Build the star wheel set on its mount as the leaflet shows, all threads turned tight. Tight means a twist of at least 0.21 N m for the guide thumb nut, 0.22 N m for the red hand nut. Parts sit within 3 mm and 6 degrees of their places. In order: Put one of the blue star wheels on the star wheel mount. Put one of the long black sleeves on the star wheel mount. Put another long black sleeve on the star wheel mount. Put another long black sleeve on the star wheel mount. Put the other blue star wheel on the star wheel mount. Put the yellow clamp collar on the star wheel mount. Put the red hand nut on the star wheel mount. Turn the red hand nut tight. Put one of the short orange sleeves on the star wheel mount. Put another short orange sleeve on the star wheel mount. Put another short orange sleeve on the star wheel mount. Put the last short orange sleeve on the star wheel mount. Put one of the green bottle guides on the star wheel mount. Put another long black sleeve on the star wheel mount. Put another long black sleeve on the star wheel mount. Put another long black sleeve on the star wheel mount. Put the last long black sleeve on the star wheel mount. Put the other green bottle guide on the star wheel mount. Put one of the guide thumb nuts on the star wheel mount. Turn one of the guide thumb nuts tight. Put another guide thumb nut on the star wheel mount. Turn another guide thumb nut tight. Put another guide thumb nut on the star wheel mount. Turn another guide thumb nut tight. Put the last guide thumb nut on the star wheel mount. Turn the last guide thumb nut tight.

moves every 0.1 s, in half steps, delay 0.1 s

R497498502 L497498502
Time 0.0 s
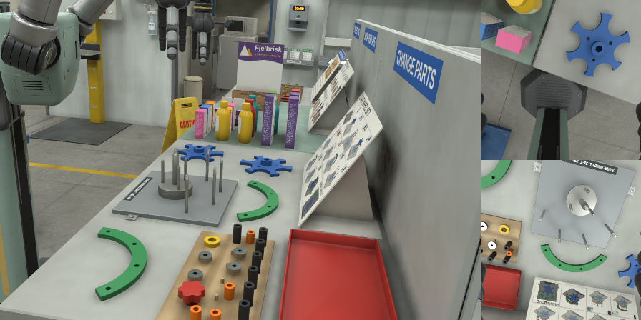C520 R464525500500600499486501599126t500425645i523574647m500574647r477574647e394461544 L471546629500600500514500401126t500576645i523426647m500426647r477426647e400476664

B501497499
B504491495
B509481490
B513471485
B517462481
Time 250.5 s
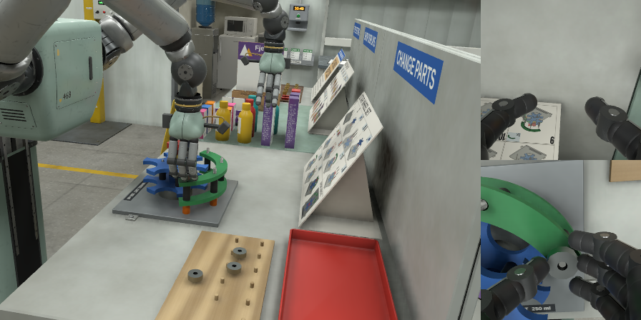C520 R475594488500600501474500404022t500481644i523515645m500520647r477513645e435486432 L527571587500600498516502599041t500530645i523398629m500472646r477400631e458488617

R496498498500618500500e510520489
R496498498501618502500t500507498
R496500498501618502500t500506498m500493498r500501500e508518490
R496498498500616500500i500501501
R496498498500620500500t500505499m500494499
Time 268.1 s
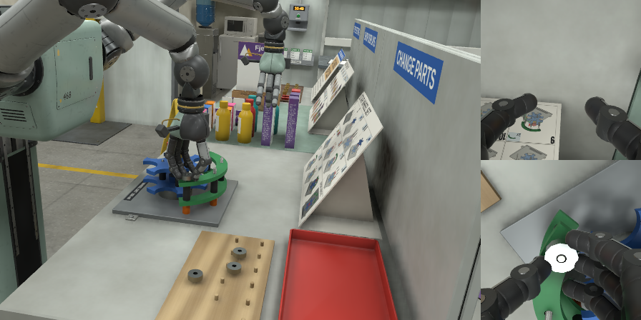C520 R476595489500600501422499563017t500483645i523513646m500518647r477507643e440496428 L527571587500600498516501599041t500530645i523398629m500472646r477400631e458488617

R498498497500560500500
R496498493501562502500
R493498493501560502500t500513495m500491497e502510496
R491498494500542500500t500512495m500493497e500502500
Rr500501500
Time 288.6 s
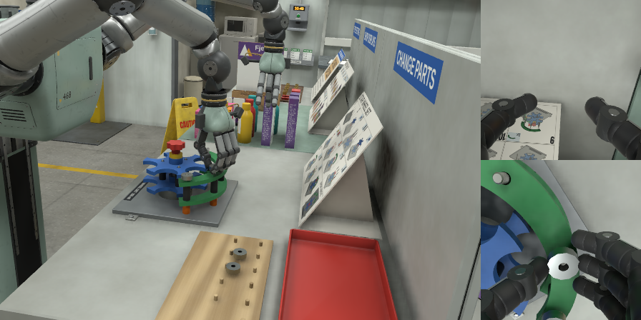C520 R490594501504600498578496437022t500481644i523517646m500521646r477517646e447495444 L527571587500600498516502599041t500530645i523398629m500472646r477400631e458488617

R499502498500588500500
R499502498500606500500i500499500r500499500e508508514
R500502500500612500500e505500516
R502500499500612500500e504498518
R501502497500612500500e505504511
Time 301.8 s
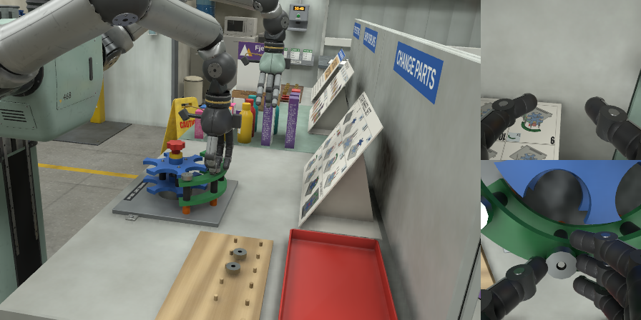C520 R490594501500600500532500595022t500480645i523516646m500520647r477517646e449499442 L527571587500600498516502599041t500530645i523398629m500472646r477400631e458488617

R497498499500618500500t500507498r500499500e504508500
R497498499500616500500t500505498m500494498e505512497
R497498499500586500500t500502499m500497499
R498498501500540500500t500499500m500499500
Ri500501500m500501500r500501500
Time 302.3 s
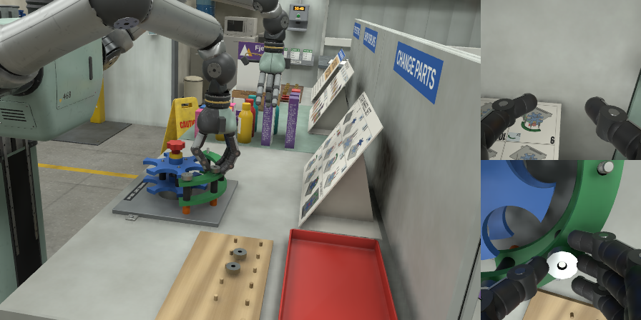C520 R490594501499600500597501524022t500480645i523515646m500520647r477516645e450501442 L527571587500600498516502599041t500530645i523398629m500472646r477400631e458488617

Ri500502500r500502500
Rt500499500m500501500
Rt500498500i500503500m500502500r500503500
Rt500496500i500504500m500504500r500504500
hold
R498500497502482499500i500504500r500503500
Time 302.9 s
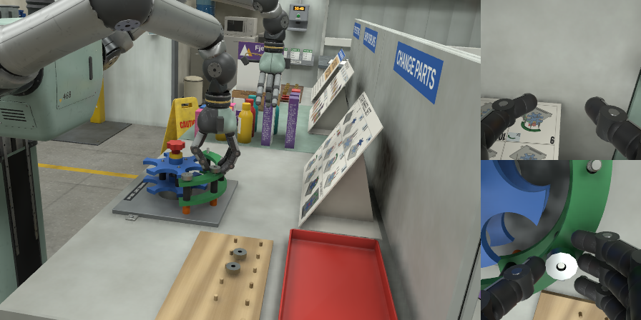C520 R490594501499600500598501519028t500477645i523518646m500523647r477519646e450501442 L527571587500600498516502599041t500530645i523398629m500472646r477400631e458488617

R498500497502438499500i500504501m500500499r500503501e494486506
R496498498500400500500t500499500r500503501
R496496500500384500500
R497498499500382500500i500502500e492476517
R499500498500384500500r500501500
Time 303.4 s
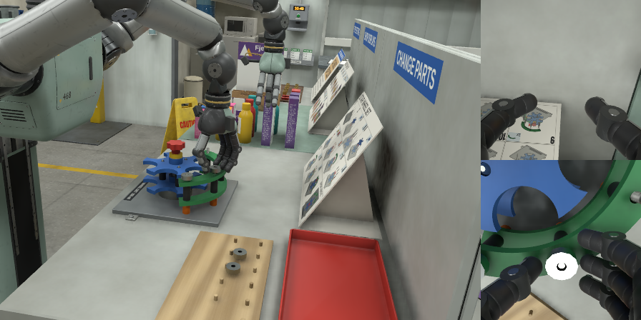C520 R490594501499600500567500574032t500475645i523523646m500524646r477523646e448497443 L527571587500600498516502599041t500530645i523398629m500472646r477400631e458488617

R499498498502382499500i500501500
R497498499502382499500e489476516
R497498499502384499500
R496498498499384498500
R496498498500382500500e489474524
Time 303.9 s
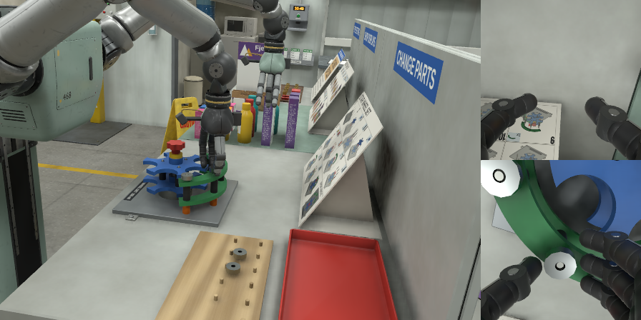C520 R490594501499600501464499593032t500474645i523524646m500524646r477524646e445490447 L527571587500600498516502599041t500530645i523398629m500472646r477400631e458488617

R497498499500382500500
R499498498502382499500
R497500499502384499500e487478525
R499498498502384499500
R497498499499382498500
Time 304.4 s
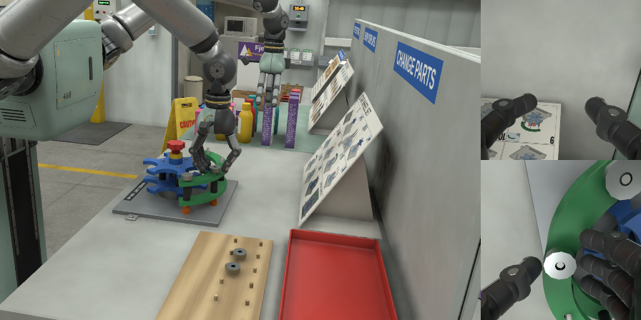C520 R490594501499600501401499510032t500474645i523524646m500524646r477524646e441483453 L527571587500600498516502599041t500530645i523398629m500472646r477400631e458488617

R497498499499382498500
R496498498502386499500e494490518
R498498497502388499500t500503500i500498500m500498500r500498500e500498504
R496500498500390500500t500505500i500495500m500496500r500495500e502502503
R497500499500386500500t500505500e504506500
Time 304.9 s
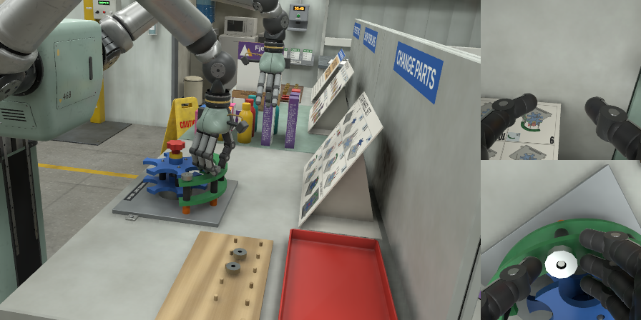C520 R490594501500600500444500417031t500475645i523524646m500524646r477524646e438479458 L527571587500600498516502599041t500530645i523398629m500472646r477400631e458488617

R497498499502386499500t500504500i500496500m500496500r500496500
R497498499502396499500t500502499i500500499m500499500r500500499e503502501
R497498499500438500500t500505498i500499499m500498499r500499499e509510492
R499498498500490500500t500509497i500497499m500496499r500497499e514518482
R499498498500546500500t500509497e526538463
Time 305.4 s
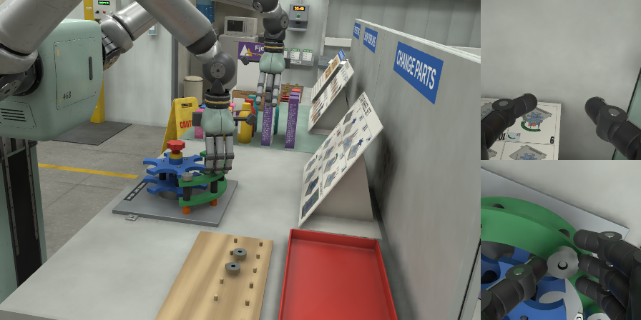C520 R490594501499600500531501405024t500480644i523519646m500522647r477519646e439479457 L527571587500600498516502599041t500530645i523398629m500472646r477400631e458488617

R498498497500590500500i500496499m500494498r500496499
R500498496500612500500t500508497m500492498
R498498497498616501500r500497500
R497498495498620501500
R497498495500618500500i500499500
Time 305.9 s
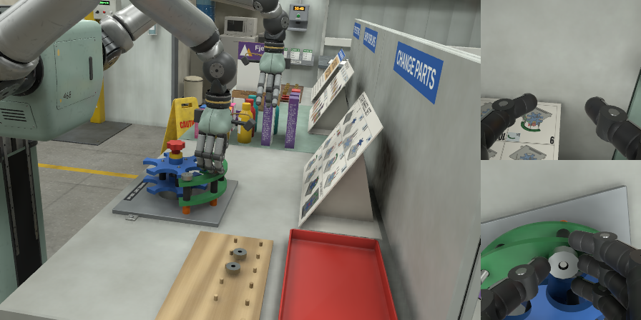C520 R490594502499600501456500410021t500482644i523515645m500521646r477515645e444488449 L527571587500600498516502599041t500530645i523398629m500472646r477400631e458488617

R495498496500618500500t500508498
R495498496498618501500t500507498m500494499r500501500
R496498498498618501500t500506498i500500501e512524493
R494500499500618500500t500506498i500501501m500495499e508516497
R494500499500618500500t500504499i500502501m500496499r500502501
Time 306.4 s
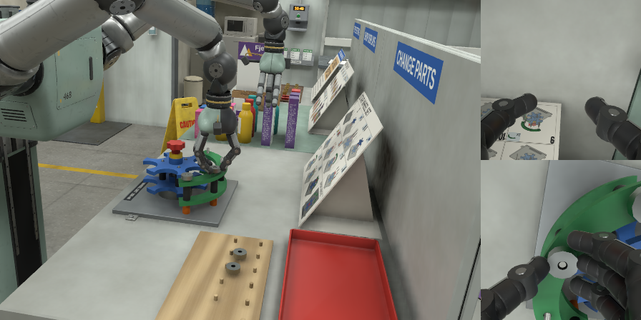C520 R491594501500600501400500499022t500481644i523515645m500521647r477514645e447495444 L527571587500600498516502599041t500530645i523398629m500472646r477400631e458488617

R494498499500616500500m500497499e510522494
R494500499500618500500t500503499r500502501
R494500499501616502500i500502500e506508501
R496500500501616502500t500502499m500498499r500502500e502502503
R496500500500618500500e501496506
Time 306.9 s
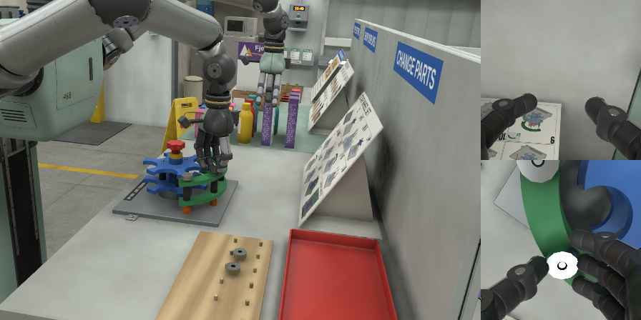C520 R490594501500600501454499589022t500481645i523517646m500521647r477516646e449500442 L527571587500600498516502599041t500530645i523398629m500472646r477400631e458488617

R496498500500618500500t500503499m500497499e504504502
R496498500500616500500t500506498i500499500m500496499r500498499e502502503
R497500499500616500500t500509497i500497499m500495498r500497499e501504502
R498498501500618500500t500509497r500497499e503506501
R498498501502616499500m500494499e503502501
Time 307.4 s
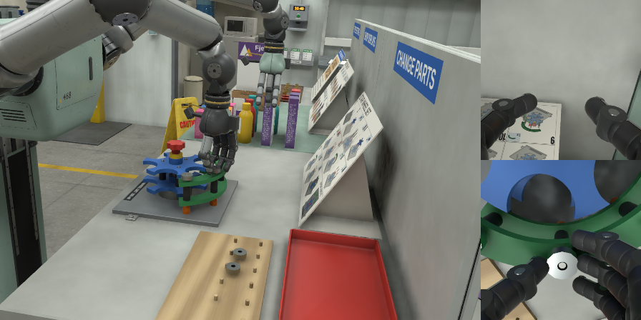C520 R490594501500600500559500581022t500481644i523517646m500521646r477516646e449499442 L527571587500600498516502599041t500530645i523398629m500472646r477400631e458488617

R498498501502610499500t500506498i500499500m500496499
R500498500500570500500t500502499i500501500m500498499r500501500
R500498500500528500500t500499500m500500499
R500498500i500502500m500501500r500502500
Rt500499500i500502500r500502500
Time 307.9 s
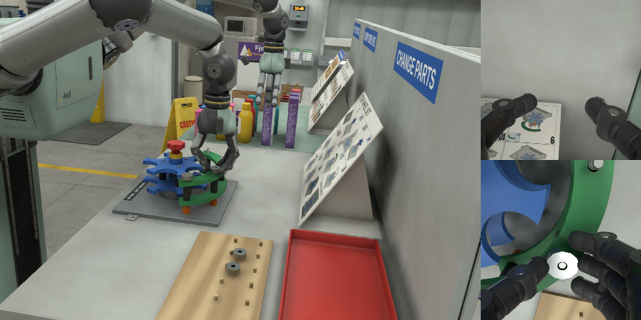C520 R490594501499600500598501518023t500480644i523516645m500521646r477515645e450501441 L527571587500600498516502599041t500530645i523398629m500472646r477400631e458488617

R497498499500500500500i500502500m500502500r500502500
Rt500497499i500504500m500504500r500504500
Rm500503500
Rt500497500m500501500
R499500498500470500500i500503501m500499500r500503501e497490507
R497500499500422500500t500498501i500503501m500499500r500503501
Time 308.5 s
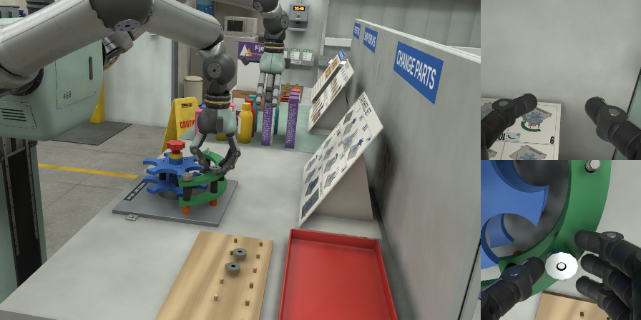C520 R490594501499600500598501518030t500477644i523520645m500525646r477520645e450501441 L527571587500600498516502599041t500530645i523398629m500472646r477400631e458488617

R497498499502392499500i500503501r500503501e491476512
R496498498502382499500
R498496497500382500500t500499500r500502500
R497498499500382500500e490476518
R498498501502382499500r500501500
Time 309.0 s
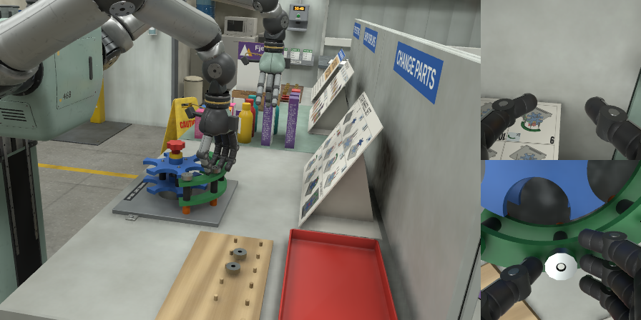C520 R490594501499600500544500590031t500475645i523523646m500524646r477523646e447495444 L527571587500600498516502599041t500530645i523398629m500472646r477400631e458488617

R497498499502382499500
R496498498500382500500e489474521
R498500497499382498500
R497498499501382497500e487474525
R497498499500382500500
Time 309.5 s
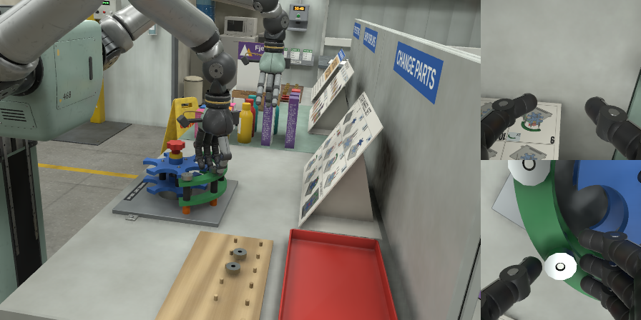C520 R490594501500600500440500580032t500474645i523523646m500524646r477524646e444488449 L527571587500600499516501599041t500530645i523398629m500472646r477400631e458488617

R497498499500382500500
R499498498502382499500e488478526
R499498498502382499500
R496498498500380500500
R496500498500384500500
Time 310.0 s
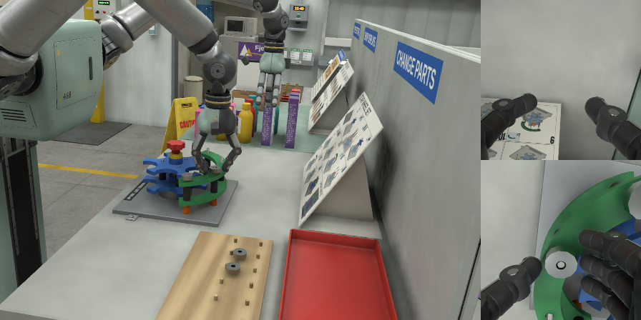C520 R490594501500600501402500482032t500474645i523523646m500524646r477524646e440481456 L527571587500600498516502599041t500530645i523398629m500472646r477400631e458488617

R497498499502388499500e495492515
R497498499502388499500t500503500i500498500m500497500r500498500e501502502
R498498497502388499500t500505500i500496500m500496500r500496500
R498498497502390499500m500496500e502502503
R497498499501386497500t500504500i500496500m500496500r500496500e504504500
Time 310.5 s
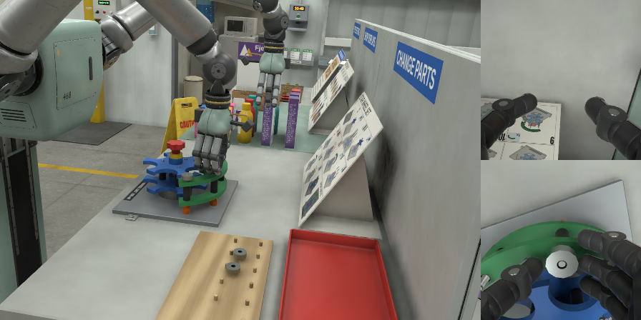C520 R490594501499600501469500405028t500476645i523522646m500522646r477522646e438478459 L527571587500600498516502599041t500530645i523398629m500472646r477400631e458488617

R497500499501406497500t500502499i500501500m500499500r500501500e507508496
R497498499500452500500t500505498i500499500m500497499r500499500e508510495
R497498499500506500500t500509497i500497499m500495498r500497499e518524477
R499498498500562500500e528542459
R499498498500598500500t500508498i500496499m500493498r500496499
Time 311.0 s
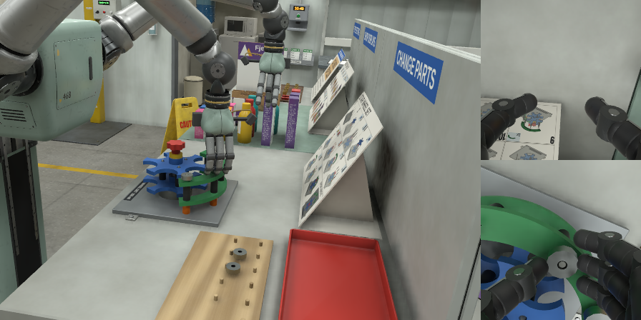C520 R490594501500600500527500404023t500481644i523519646m500521647r477519646e439480456 L527571587500600498516502599041t500530645i523398629m500472646r477400631e458488617

R498498497500614500500m500492498
R498498497500616500500i500498500r500498500
R498498497498616501500t500508497i500498500m500492498r500498500
R498500497498616501500
R496500498500616500500t500507498
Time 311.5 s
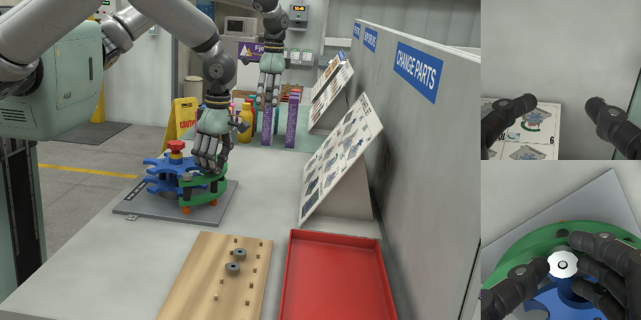C520 R490594502500600500432500427021t500481644i523515645m500521647r477515645e445489448 L527571587500600498516502599041t500530645i523398629m500472646r477400631e458488617

R495498496500618500500t500506498i500501500r500501500e513524487
R495498496500618500500m500493498
R494500499500618500500t500505499m500494499e510522494
R494500499501616502500e507516496
R494498499501618502500
